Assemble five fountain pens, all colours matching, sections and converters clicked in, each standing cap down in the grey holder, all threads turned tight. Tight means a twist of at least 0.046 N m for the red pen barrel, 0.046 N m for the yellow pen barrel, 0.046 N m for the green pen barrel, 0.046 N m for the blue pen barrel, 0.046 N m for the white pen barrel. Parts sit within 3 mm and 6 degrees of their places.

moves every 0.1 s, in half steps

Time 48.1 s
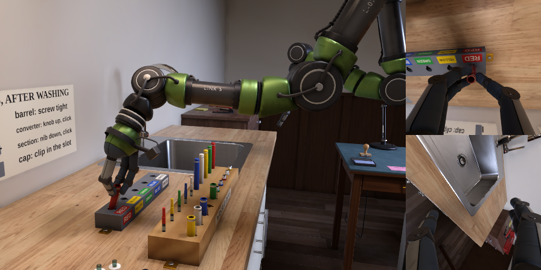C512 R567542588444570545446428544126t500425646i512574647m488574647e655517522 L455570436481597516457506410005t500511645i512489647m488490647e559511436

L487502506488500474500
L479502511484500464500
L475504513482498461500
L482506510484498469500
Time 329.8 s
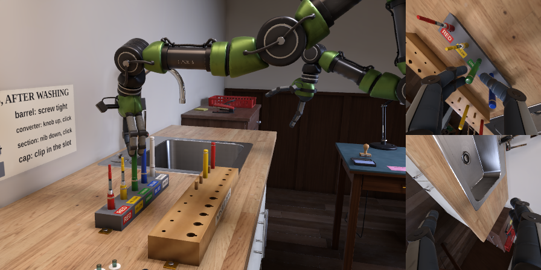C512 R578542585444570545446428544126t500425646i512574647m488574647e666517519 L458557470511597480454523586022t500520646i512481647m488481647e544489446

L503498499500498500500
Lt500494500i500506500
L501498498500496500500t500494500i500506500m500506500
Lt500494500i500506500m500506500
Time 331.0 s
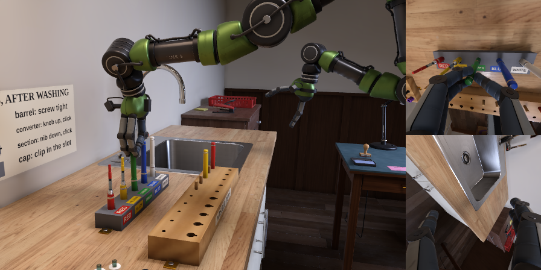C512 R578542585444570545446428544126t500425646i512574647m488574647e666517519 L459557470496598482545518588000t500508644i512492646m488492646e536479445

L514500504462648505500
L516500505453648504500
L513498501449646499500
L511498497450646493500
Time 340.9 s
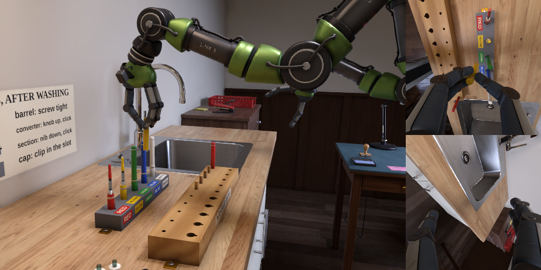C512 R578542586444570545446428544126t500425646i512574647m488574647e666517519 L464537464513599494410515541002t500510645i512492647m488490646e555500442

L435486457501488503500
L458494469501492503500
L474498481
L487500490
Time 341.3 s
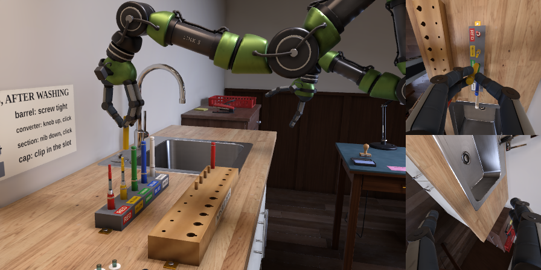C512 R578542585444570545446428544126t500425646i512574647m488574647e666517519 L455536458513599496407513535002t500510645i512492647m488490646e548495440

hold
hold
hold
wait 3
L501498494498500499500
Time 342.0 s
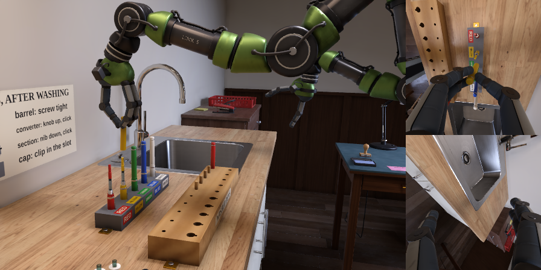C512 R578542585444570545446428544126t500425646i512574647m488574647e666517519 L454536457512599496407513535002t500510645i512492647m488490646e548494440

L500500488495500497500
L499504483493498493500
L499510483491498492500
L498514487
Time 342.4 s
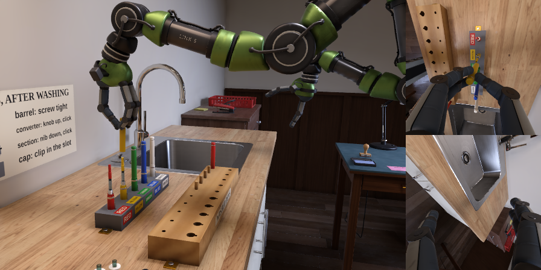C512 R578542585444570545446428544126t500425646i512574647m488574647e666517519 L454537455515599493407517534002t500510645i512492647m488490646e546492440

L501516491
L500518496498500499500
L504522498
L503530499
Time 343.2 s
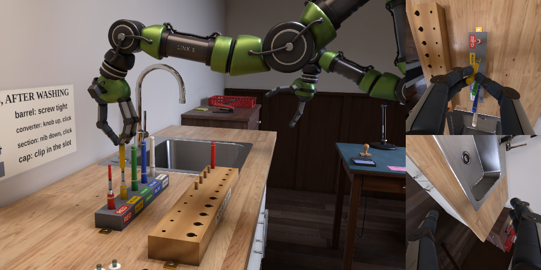C512 R578542585444570545446428544126t500425646i512574647m488574647e666517519 L453547454517598491408519533002t500510645i512492647m488490646e546492440

L503544499500502500500
L504534500500510500500
L503524502500522500500
L503516502502542501500
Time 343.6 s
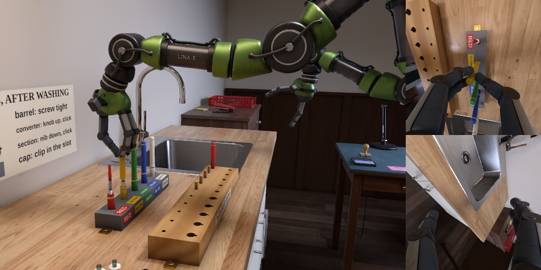C512 R578542585444570545446428544126t500425646i512574647m488574647e666517519 L454553454517598490409519538002t500510645i512492647m488490646e546492440

L505510503502562501500
L505504503502576501500
L505502503500586500500
L505502503500586500500
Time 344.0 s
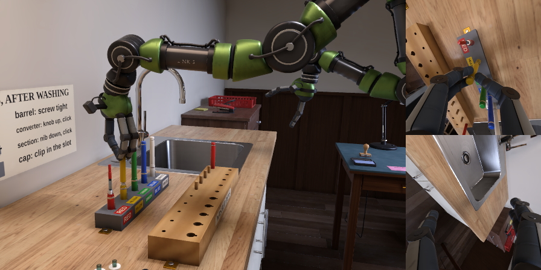C512 R578542585444570545446428544126t500425646i512574647m488574647e666517519 L454555455512598485430519569002t500510645i512492647m488490646e545492439

L505504503500584500500
L503506502502572501500
L504508500502558501500
L504506500502538501500
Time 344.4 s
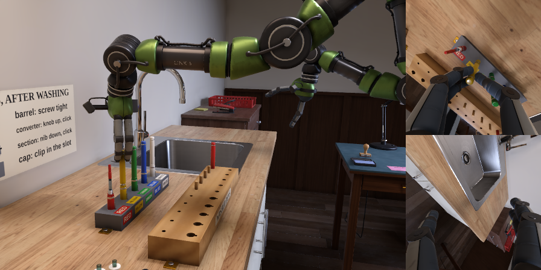C512 R578542586444570545446428544126t500425646i512574647m488574647e666517519 L454556455504598482465519592002t500510645i512492647m488490646e544490438

L504502500
hold
hold
hold
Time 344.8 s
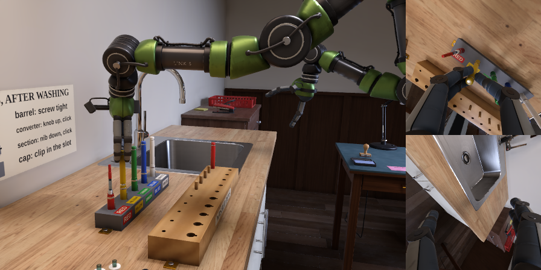C512 R578542585444570545446428544126t500425646i512574647m488574647e666517519 L454556455502598482473518595002t500510645i512492647m488490646e543490438

L506500499504528498500t500493497i500506497m500506498
L508500498509562496500t500489496i500509496m500509497
L508500498510602495500t500489495
L508500498508630495500
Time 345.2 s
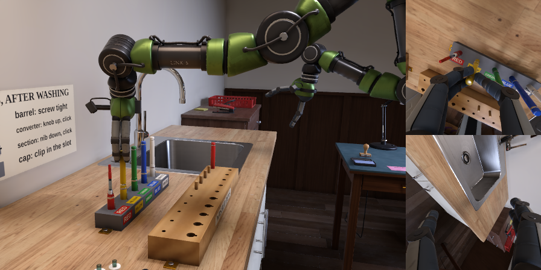C512 R578542586444570545446428544126t500425646i512574647m488574647e666517519 L455556455499599485500515599000t500509644i512493646m488490646e540487437

L508500498500646500500
L511500497494654506500
L513500498488656511500
L512500496488656516500
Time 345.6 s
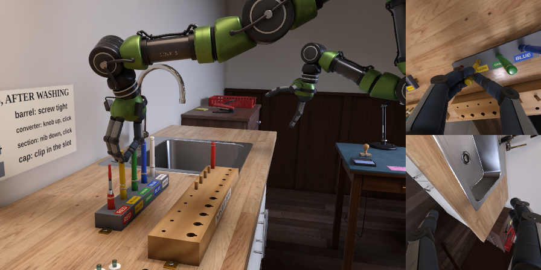C512 R578542585444570545446428544126t500425646i512574647m488574647e666517519 L455556455485598489573518566000t500508644i512493646m488490647e534478439

L510500495491656515500
L507500493495656511500
L504498490497656508500
L502498489498656503500
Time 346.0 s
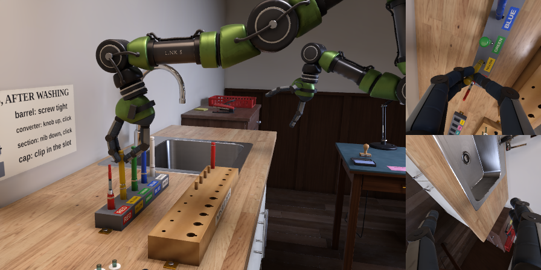C512 R578542586444570545446428544126t500425646i512574647m488574647e666517519 L455557454474596505595527486000t500508644i512493646m488490647e537482441

L501498491499658502500
L499498494498658499500
L498498496498658499500
L497498498497656501500
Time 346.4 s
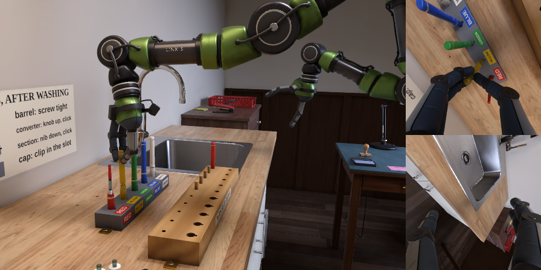C512 R578542585444570545446428544126t500425646i512574647m488574647e666517519 L455557453487596524550527418000t500508644i512493646m488490647e538483441

L497498498499656502500
L496498500499656502500
L494498501500658500500
L496498502499658502500
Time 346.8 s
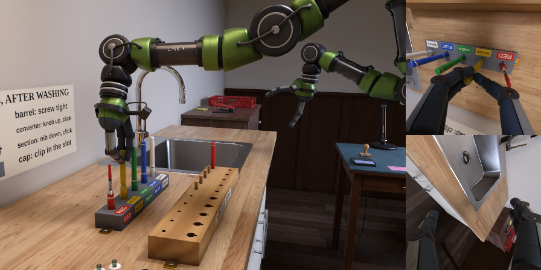C512 R578542585444570545446428544126t500425646i512574647m488574647e666517519 L454557453510596526468528409000t500508644i512493646m488490647e539484441

L497498505499656502500
L497498505499652502500
L497498505499636502500
L498498503501614503500
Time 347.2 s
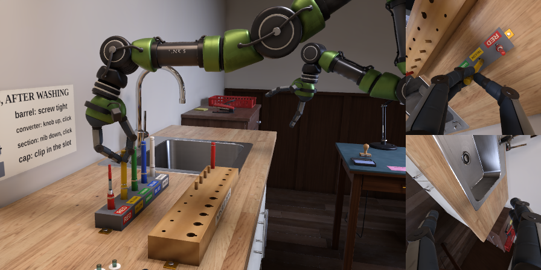C512 R578542585444570545446428544126t500425646i512574647m488574647e666517519 L454557454526596510411528465000t500508644i512494646m488489647e540485441

L501498503501574503500
hold
L503498499
hold
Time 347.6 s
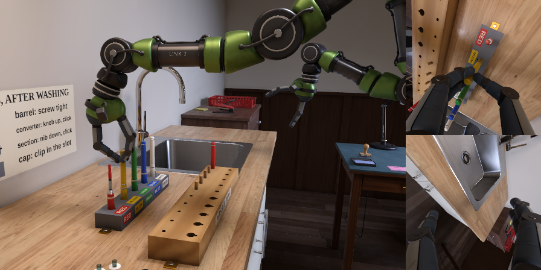C512 R578542585444570545446428544126t500425646i512574647m488574647e666517519 L453557454527596501404527495000t500508644i512494646m488489647e540486441

hold
hold
Lt500493497i500505497m500508496
L504496500500498500500t500501499i500498499m500501498
L504496498500494500500t500509501i500489500m500494499
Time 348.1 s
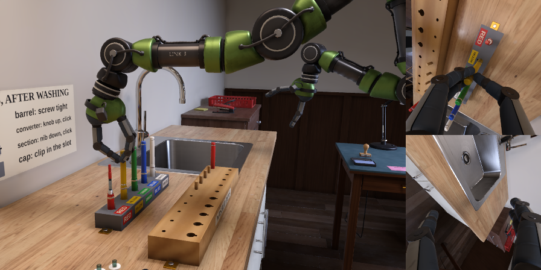C512 R578542585444570545446428544126t500425646i512574647m488574647e666517519 L453557454527596501404527495000t500509644i512494645m488489647e540486441

L504496498500486500500t500512502i500487501m500492500
L504496498500462500500t500512502i500486501m500492500
L505496496500434500500t500506501i500489501m500494500
L506496494500398500500i500492501m500496500
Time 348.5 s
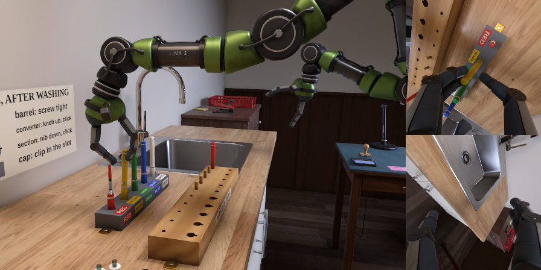C512 R578542585444570545446428544126t500425646i512574647m488574647e666517519 L454556454526596506406527479023t500521645i512481646m488481646e540486441

L507496493500370500500i500498501m500499500
L507498493500354500500i500502500m500501500
L509496494500346500500i500503500
L510496495498344499500
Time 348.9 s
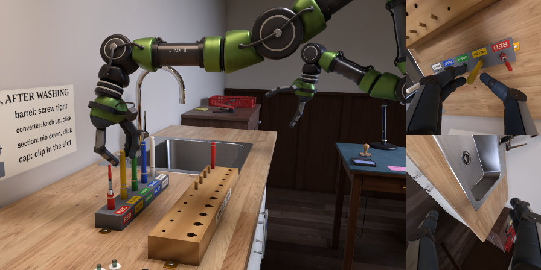C512 R578542585444570545446428544126t500425646i512574647m488574647e666517519 L454556453515596523447528420024t500521645i512479646m488480646e540485441

L509496496498342499500
L510498499498344499500i500501500
L509498501498344499500
L511498502498344499500
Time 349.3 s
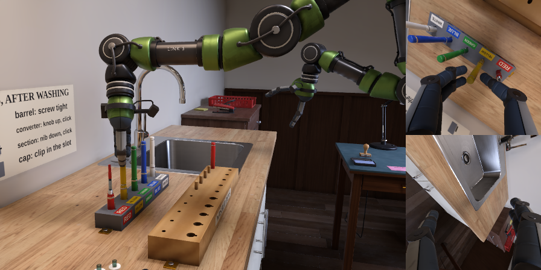C512 R578542585444570545446428544126t500425646i512574647m488574647e666517519 L455556453492596526528528408023t500521645i512481646m488480646e539484441

L511498502498344499500
L510498504500344500500
L508496505501344498500
L506496506500344496500
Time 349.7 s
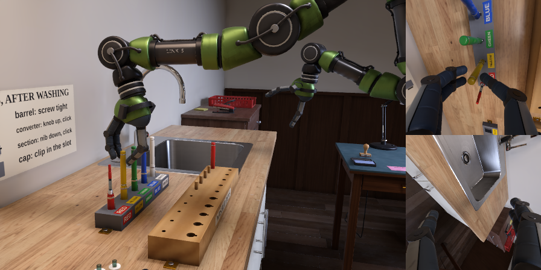C512 R578542586444570545446428544126t500425646i512574647m488574647e666517519 L455556454475596511589528463023t500521645i512481646m488480646e539484441

L505496508501344491500
L501496506502344485500
L500496504507342481500
L499496502513342482500
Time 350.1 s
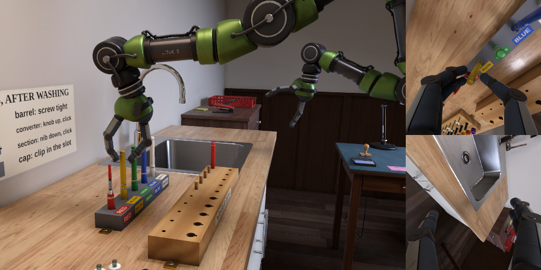C512 R578542586444570545446428544126t500425646i512574647m488574647e666517519 L455556455481598490586522546023t500521645i512481646m488480646e534478440

L499498502516342486500
L499498502509344494500
L499498502501344498500
L499498502491344499500
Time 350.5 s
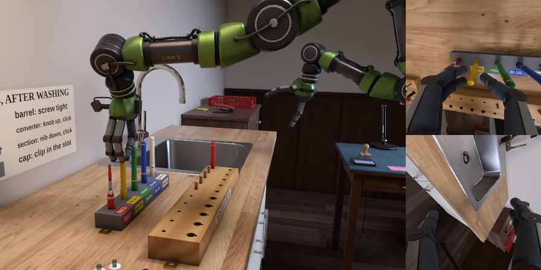C512 R578542585444570545446428544126t500425646i512574647m488574647e666517519 L454556455497599485520515597023t500521645i512481646m488480646e538483437

L498498503484344499500
L496498502482344496500
L494498501484346492500
L494498501492364495500
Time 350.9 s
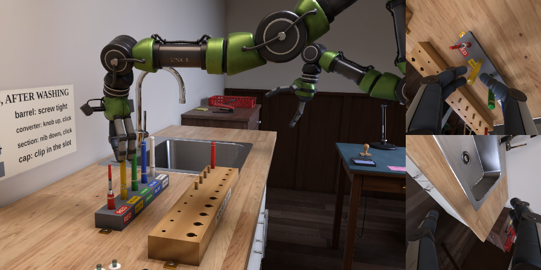C512 R578542586444570545446428544126t500425646i512574647m488574647e666517519 L454556455516597481439525575023t500521645i512481646m488480646e541487440

L497498498497386498500
L501500498500426500500
L501498498
hold
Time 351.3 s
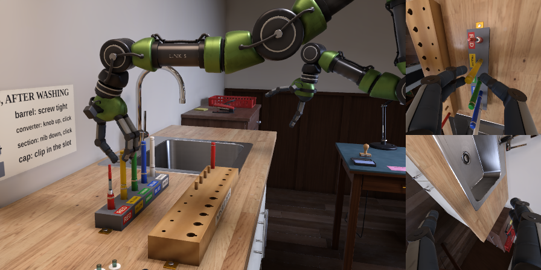C512 R578542585444570545446428544126t500425646i512574647m488574647e666517519 L453556454525596490410527536023t500521645i512481646m488480646e540486440

hold
hold
Lt500496500i500504500m500503500
L504498500500498500500t500495500m500504500
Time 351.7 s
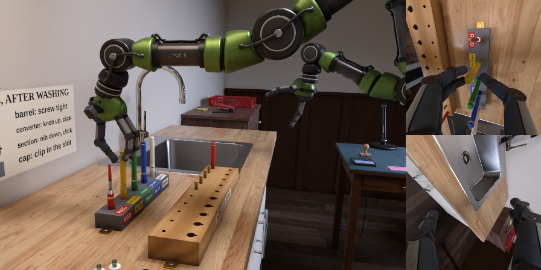C512 R578542586444570545446428544126t500425646i512574647m488574647e666517519 L453556455525596491410527535020t500519645i512482646m488481646e540486440

Li500505500
L506498499500496500500t500495500i500505500m500504500
Lt500495500i500505500m500504500
L503498499500502500500t500495500i500505500m500504500
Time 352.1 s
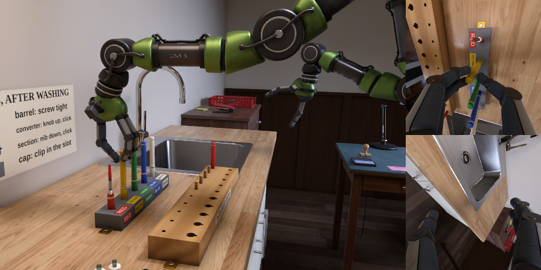C512 R578542585444570545446428544126t500425646i512574647m488574647e666517519 L454556455525596491409527533009t500513645i512488647m488486646e541486440

L502498501500526500500t500495500i500505500m500504500
L503498502499556502500t500495500i500505500m500504500
L507498504502594504500t500501500i500500499m500504500
L510498504506620506500t500496498i500503498m500502499
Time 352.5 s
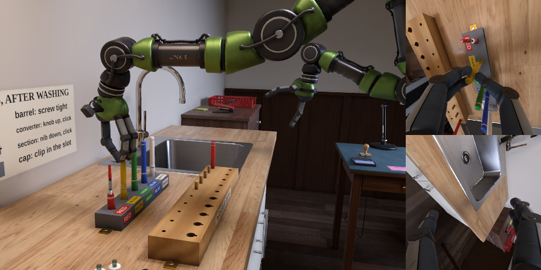C512 R578542586444570545446428544126t500425646i512574647m488574647e666517519 L454556455520597483425526561006t500512646i512489647m488489647e541486440

L511500502512638507500t500492496i500507497m500505498
L511498502518644509500t500487494i500510496m500507497
L508498498522648507500m500507497
L508498498520648503500
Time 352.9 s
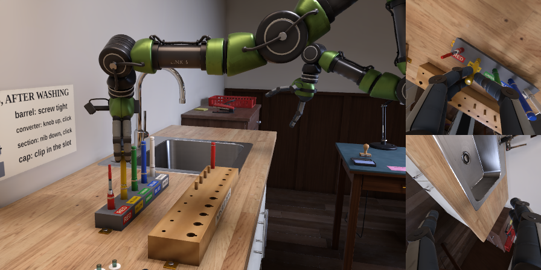C512 R578542586444570545446428544126t500425646i512574647m488574647e666517519 L455556455502599483492517598001t500509644i512491646m488490646e541487438

L506498499512648500500m500507497
L507500500502648501500
L510500499494648506500
L512500500488648511500
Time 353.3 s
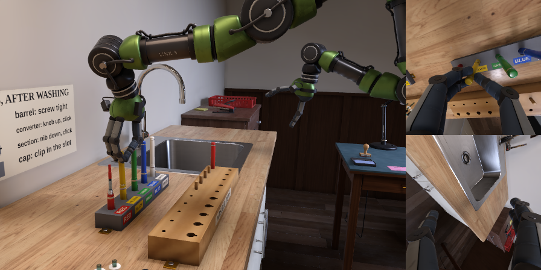C512 R578542585444570545446428544126t500425646i512574647m488574647e666517519 L455556455488599488567517572001t500509644i512491646m488490646e534477438

L512500496488646516500
L510500495492646516500
L508498491495646511500
L505498492497648508500
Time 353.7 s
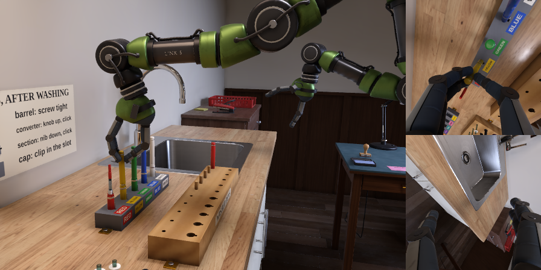C512 R578542586444570545446428544126t500425646i512574647m488574647e666517519 L456556454474597501597526499001t500508644i512491646m488490646e537482441

L503498492498648503500
L500498493499648502500
L499498494498648499500
L499498494498648499500
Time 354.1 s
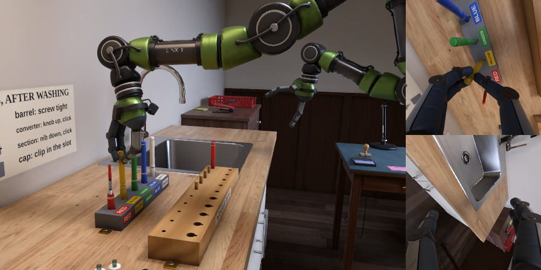C512 R578542585444570545446428544126t500425646i512574647m488574647e666517519 L455557453482596521564527428001t500508644i512491646m488490646e538483441

L498498496498648499500
L497498498500648500500t500491497m500508497
L496498500500648500500
L496498500499648502500
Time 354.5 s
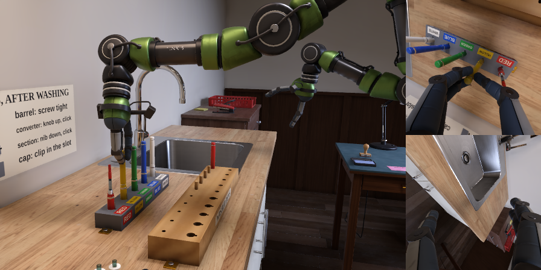C512 R578542585444570545446428544126t500425646i512574647m488574647e666517519 L454557453504596527490528404001t500509645i512491646m488490646e538483441

L494498501499648502500
L496498502499646502500
L497498505499646502500
L499498506499644502500
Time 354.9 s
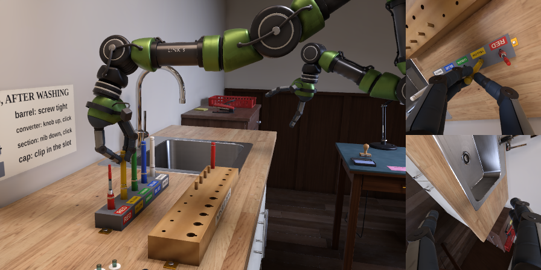C512 R578542585444570545446428544126t500425646i512574647m488574647e666517519 L454557454522596516423528442001t500509645i512491646m488490646e539485441

L499498506501630503500
L500498504501606503500
L501498503501568503500t500493497i500507498m500507497
L503498499500536500500t500495498i500506498m500505498
